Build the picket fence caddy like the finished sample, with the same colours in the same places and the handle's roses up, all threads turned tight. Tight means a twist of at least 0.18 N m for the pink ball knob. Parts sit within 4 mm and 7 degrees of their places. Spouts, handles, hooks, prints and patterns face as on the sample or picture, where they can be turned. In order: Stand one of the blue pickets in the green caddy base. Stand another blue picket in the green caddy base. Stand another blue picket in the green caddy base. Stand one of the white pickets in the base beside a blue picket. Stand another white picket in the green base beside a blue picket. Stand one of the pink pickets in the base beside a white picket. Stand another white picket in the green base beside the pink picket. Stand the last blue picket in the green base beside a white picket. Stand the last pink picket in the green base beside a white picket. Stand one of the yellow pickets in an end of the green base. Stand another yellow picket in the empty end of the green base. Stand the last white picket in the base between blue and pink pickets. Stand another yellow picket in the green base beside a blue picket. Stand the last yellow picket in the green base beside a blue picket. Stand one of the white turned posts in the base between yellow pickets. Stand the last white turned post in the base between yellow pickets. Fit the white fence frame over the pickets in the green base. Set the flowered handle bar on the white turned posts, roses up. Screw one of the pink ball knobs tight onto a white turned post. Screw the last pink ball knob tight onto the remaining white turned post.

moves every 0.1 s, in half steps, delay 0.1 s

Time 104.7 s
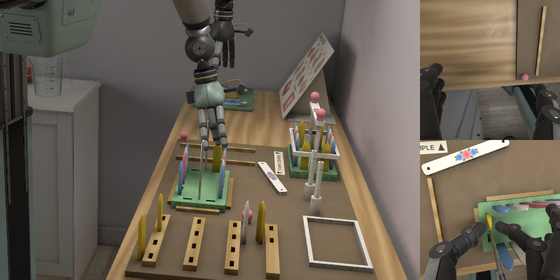C519 R512629627525596487489489401016t500483645i523586641m500517646r477590639e476515581 L514604728500600501475501403126t500576645i523426647m500426647r477426647e463517776

R520478459502518505500i500511492r500505496
R535492432502528508500i500509493r500505496
R543498418503534511500i500507495r500504497
R545498410503538511500r500504497
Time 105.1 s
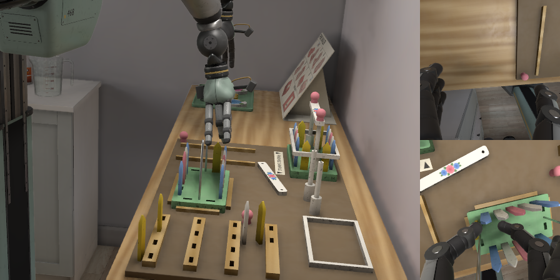C519 R518625617518597485475489404022t500480645i523599632m500519647r477596635e475513576 L514604728500600501475501403126t500576645i523426647m500426647r477426647e463517776

R540498410504538509500i500502498r500504497
R538498411504536509500r500504496
R533498411504536509500i500501499
R528498408507538508500i500504496
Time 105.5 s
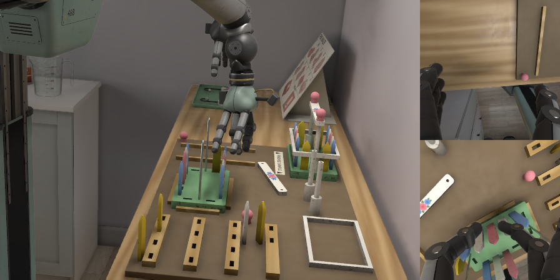C519 R527625598506599484450489414022t500480645i523599632m500519647r477600631e475516568 L514604728500600501475501403126t500576645i523426647m500426647r477426647e463517777

R524498406508538507500i500504496
R520498406508536507500
R515498406507536508500i500502498
R512498404508536507500
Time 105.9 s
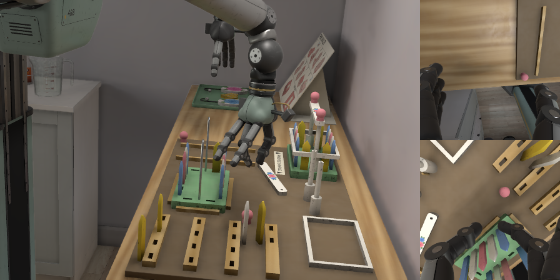C519 R533625578496599489429490431022t500480645i523599632m500519647r477602629e473520561 L514604728500600501475501403126t500576645i523426647m500426647r477426647e463517777

R507498404509536505500i500502498
R502498401509536505500
R500498400509536505500
R498500405509536505500
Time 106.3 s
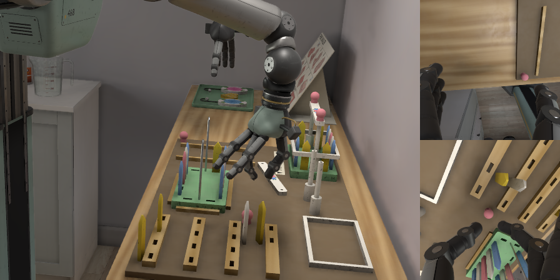C519 R535625558489599498413489452022t500480645i523598633m500519647r477602629e472525555 L514604728500600501475501403126t500576645i523426647m500426647r477426647e463517777

R497508427508528502500i500503498
R497516452504518500500
R496512477i500504496
R496502495500502500500i500503497
